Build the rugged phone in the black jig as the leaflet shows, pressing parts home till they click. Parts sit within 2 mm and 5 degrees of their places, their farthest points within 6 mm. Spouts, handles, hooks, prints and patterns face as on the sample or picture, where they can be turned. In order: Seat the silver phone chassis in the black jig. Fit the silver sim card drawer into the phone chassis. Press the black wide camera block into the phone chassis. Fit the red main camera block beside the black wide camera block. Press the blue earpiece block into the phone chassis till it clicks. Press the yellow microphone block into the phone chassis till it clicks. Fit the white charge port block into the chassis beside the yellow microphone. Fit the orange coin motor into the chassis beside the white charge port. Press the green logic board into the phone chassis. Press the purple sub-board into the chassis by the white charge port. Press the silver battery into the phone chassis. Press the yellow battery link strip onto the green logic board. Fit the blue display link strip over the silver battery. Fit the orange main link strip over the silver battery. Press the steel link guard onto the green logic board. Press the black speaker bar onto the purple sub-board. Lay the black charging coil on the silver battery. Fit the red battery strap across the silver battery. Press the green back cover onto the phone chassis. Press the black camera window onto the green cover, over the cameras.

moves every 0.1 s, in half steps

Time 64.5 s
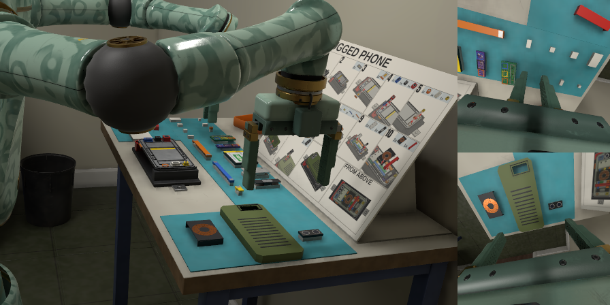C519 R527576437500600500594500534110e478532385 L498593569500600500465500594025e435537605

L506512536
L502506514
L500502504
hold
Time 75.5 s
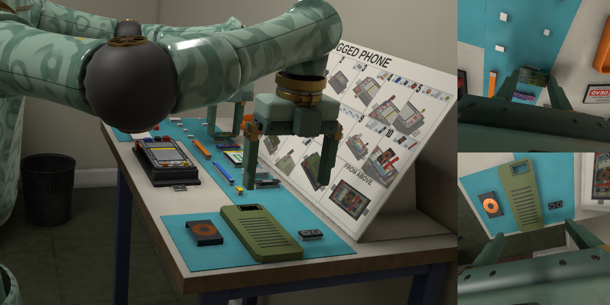C519 R527576437500600500594500534110e478532385 L506596556500600500591500542053e444553591

L475456473500502500500
L457454453500504500500
L443458436
L434468427499504502500e504478500
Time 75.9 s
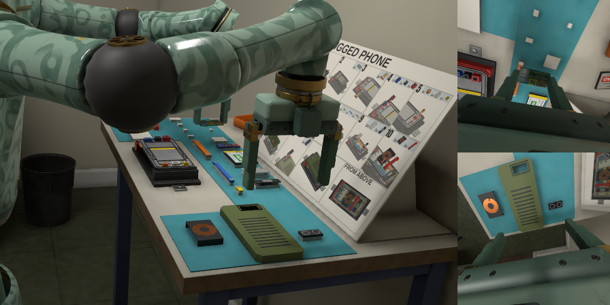C519 R527576437500600500594500534110e478532385 L496587545501600501592499540053e444546593

L431480424499504502500
L429490423499504502500
L430496421499504502500
L433508424499504502500
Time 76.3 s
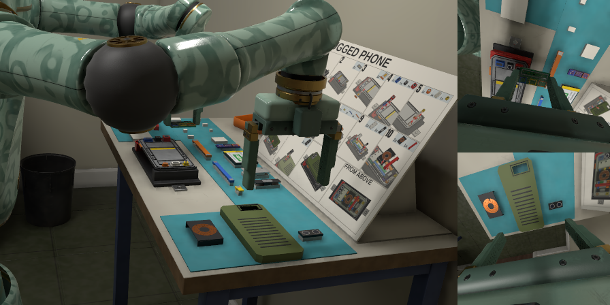C519 R527576437500600500594500534110e478532385 L483586530500600500593500538053e446543591

L439520431e515510472
L456524450499502502500
L475520472498504499500
L490512489498502499500
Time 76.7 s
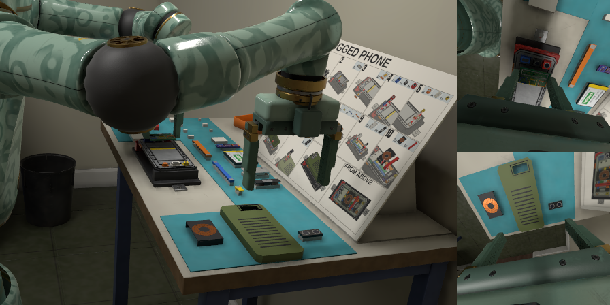C519 R527576437500600500594500534110e478532385 L474590519500600500594500535053e448545586

hold
hold
hold
L500506500
L500512500
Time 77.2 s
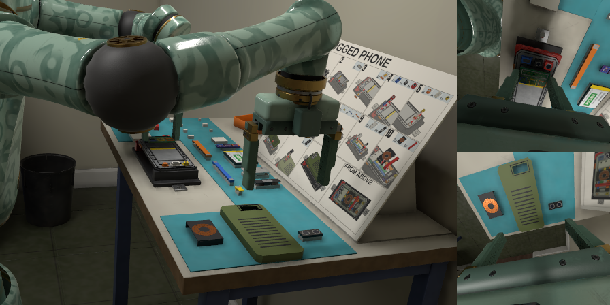C519 R527576437500600500594500534110e478532385 L474592519500600500593500535053e448546586

L498514499
L498512499
L497510501
L500510500
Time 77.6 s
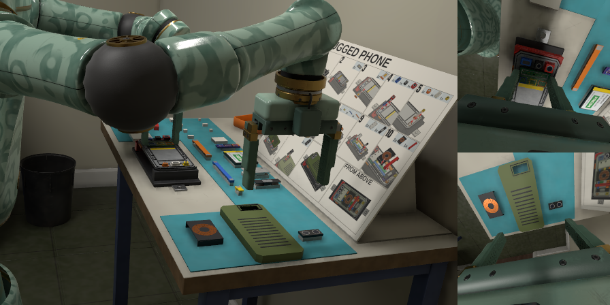C519 R527576437500600500594500534110e478532385 L473593519500600500593500536053e448548586

L500516500
L500520500
L500526500
L500528500
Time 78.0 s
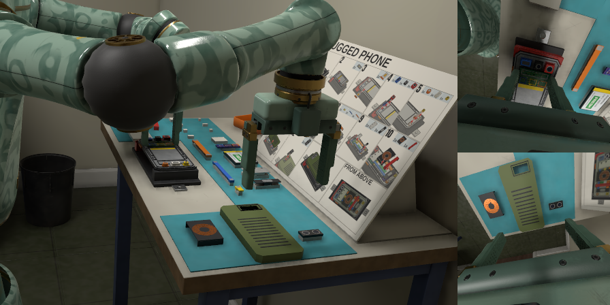C519 R526576437500600500594500534110e478532385 L473594519500600500594500535053e448548586

hold
hold
L500514500
L500504500501500503510
L500502500500500500507
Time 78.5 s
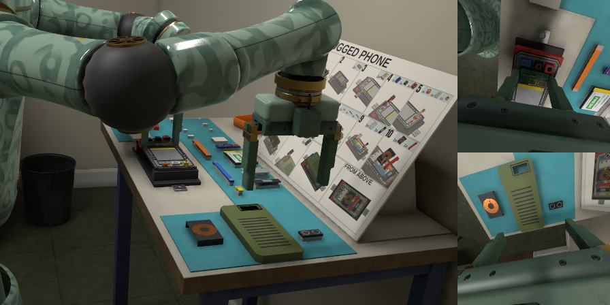C519 R527576437500600500594500534110e478532385 L473594519500600500594500535057e448548586

L500502500500500500500
hold
L498498499
L498488499
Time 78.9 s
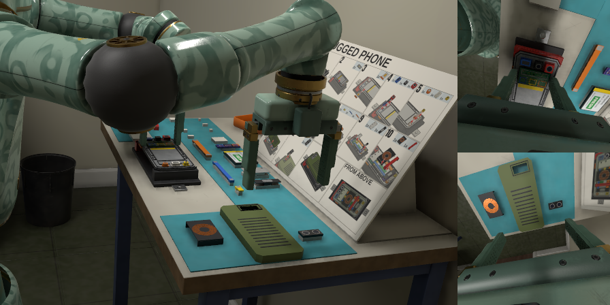C519 R527576437500600500594500534110e478532385 L473594519500600500594500535060e448547586

L502474501
L520470513e500486504
L543472528500500500510e498494505
L564484544
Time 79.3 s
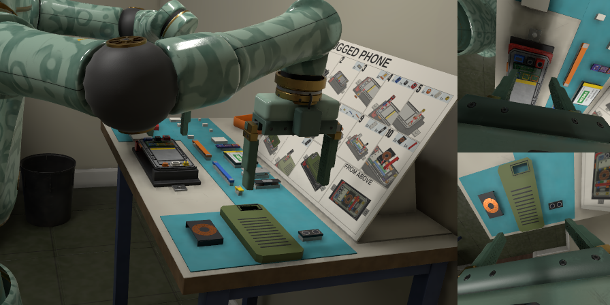C519 R527576437500600500594500534110e478532385 L478588522499600500594501535060e448544587

L581492553
L588502558
L588510558
L584522557e506530481
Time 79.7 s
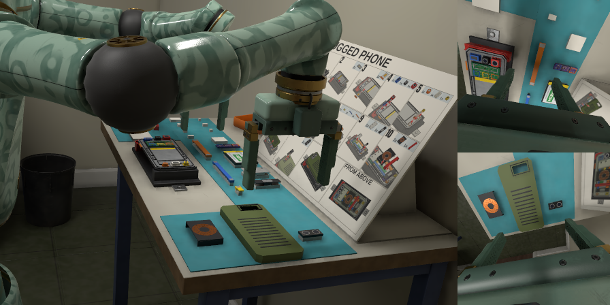C519 R527576437500600500594500534110e478532385 L494588532499600500594501535070e448546586

L577530549
L555530535
L529524519
L511514509
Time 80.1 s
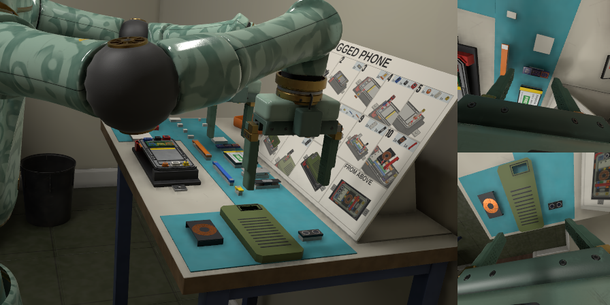C519 R527576437500600500594500534110e478532385 L508594542499600500594501535070e450551582

hold
hold
hold
L498506499
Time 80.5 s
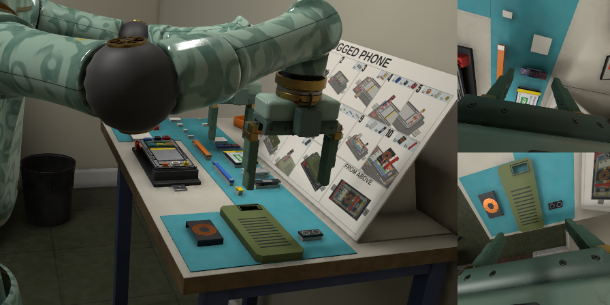C519 R527576437500600500594500534110e478532385 L509595542499600500594500535070e450552582

L498514499
L498516499
L500514500
L500510500
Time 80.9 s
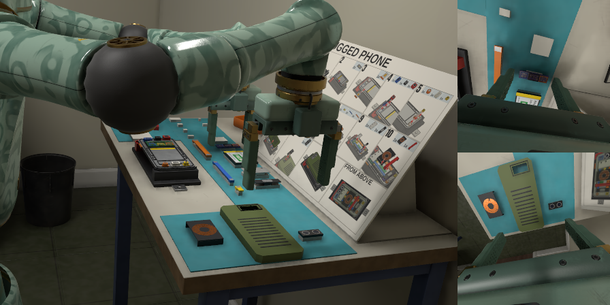C519 R527576437500600500594500534110e478532385 L509599542499600500594500535070e449554581

L498506499
hold
hold
L500498500501500498460
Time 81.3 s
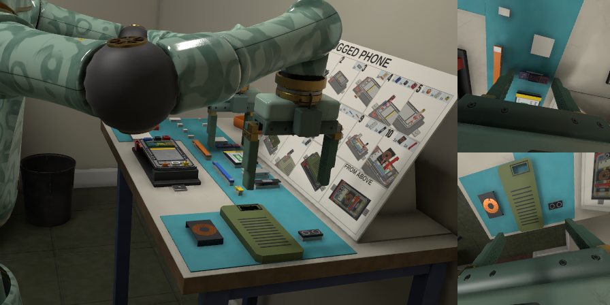C519 R527576437500600500594500534110e478532385 L509599542500600500594500535070e449554581

L500498500501500498460
L498500499500500500460
L498500499500500500490
L500498500500500500490
L500490500498500499490
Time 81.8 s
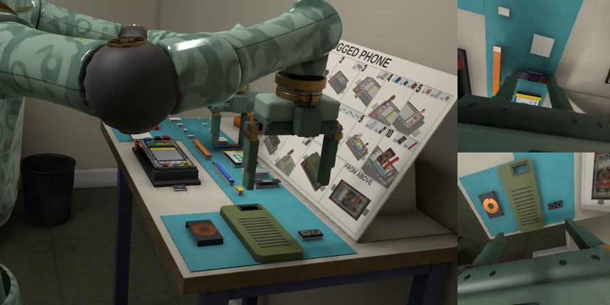C519 R527576437500600500594500534110e478532385 L509599542500600500594500535053e449554581

L497480497
L488466484500500500500
L478458466
L465458441
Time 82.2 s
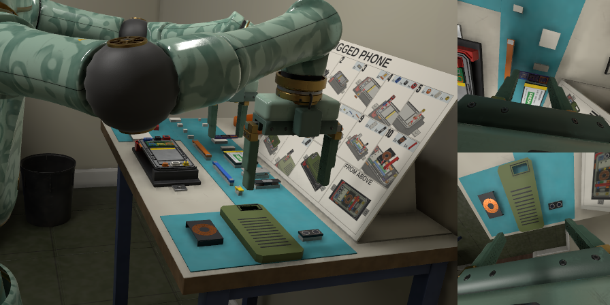C519 R527576437500600500594500534110e478532385 L506592537501600500593499535053e450550582

L452466420
L446476409
L445486406
L445494406e514492458
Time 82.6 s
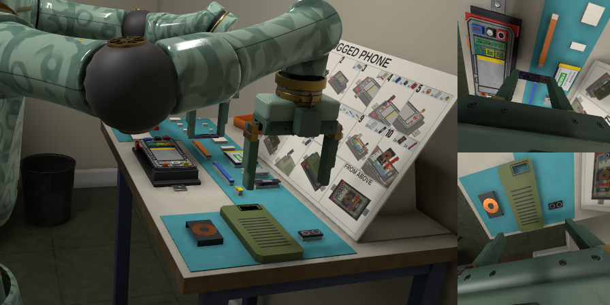C519 R527576437500600500594500534110e478532385 L496588520501600500594499535053e453545576

L445500408e515498452
L445506408e514500449
L450510415
L464514438
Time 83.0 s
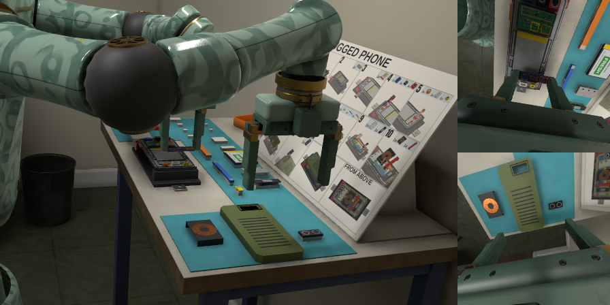C519 R527576437500600500594500534110e478532385 L484589499500600500594500535053e456544566

L479512464
L489508486
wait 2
L500498500
L500500500
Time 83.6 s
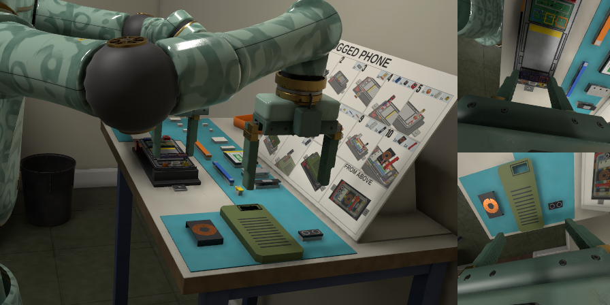C519 R527576437500600500594500534110e478532385 L482591496500600500594500535053e456545563

L500506500502500501500
L500512500
L501512498502500501500
L500510500
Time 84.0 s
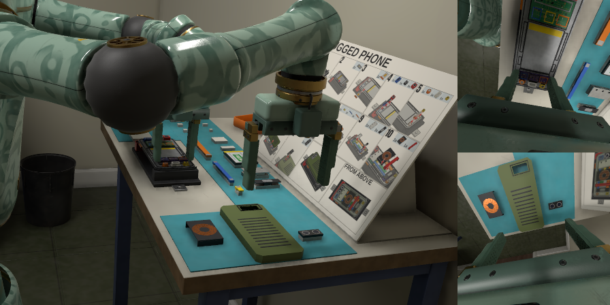C519 R527576437500600500594500534110e478532385 L482593495499600501594500535053e456546562

L500508500
L500510500
L500516500
L499520502
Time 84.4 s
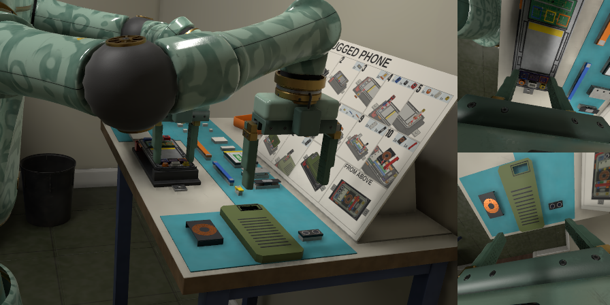C519 R527576437500600500594500534110e478532385 L482593495500600501594500535053e456547562

L499526502
L499528502
L499528502
hold
hold
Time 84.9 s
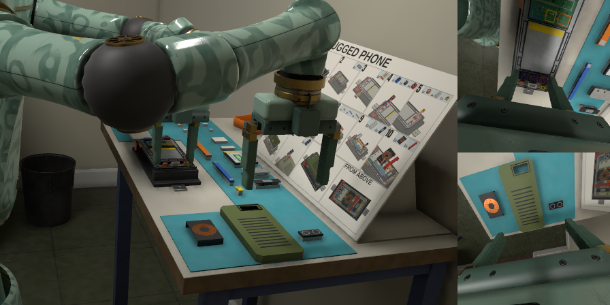C519 R526576437500600500594500534110e478532385 L482594495500600501594500535053e456547562

L499514502
L499504502502500501510
L499502502500500500507
L501500503
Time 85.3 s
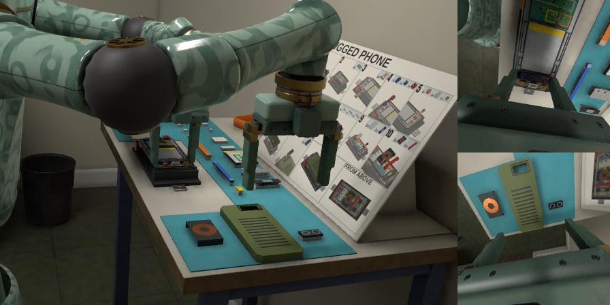C519 R527576437500600500594500534110e478532385 L482594495500600501594500535060e456547562

L500490504
L497482507498500499500
L496484505
hold
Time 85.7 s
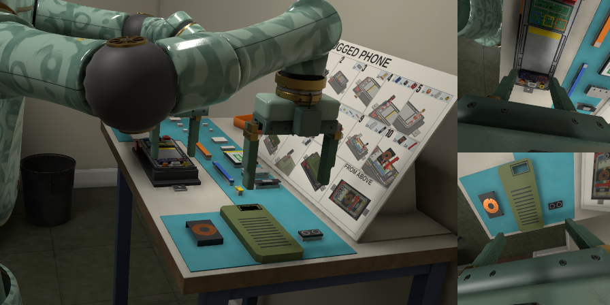C519 R527576437500600500594500534110e478532385 L482591496500600500594500535060e456545563

hold
L500500500500500500460
L499500502500500500460
L497500501500500500460
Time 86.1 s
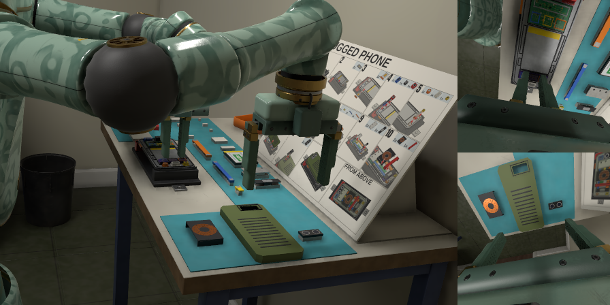C519 R527576437500600500594500534110e478532385 L482591497500600500594500535007e456545564

L498500499500500500480
hold
hold
hold
L500504500
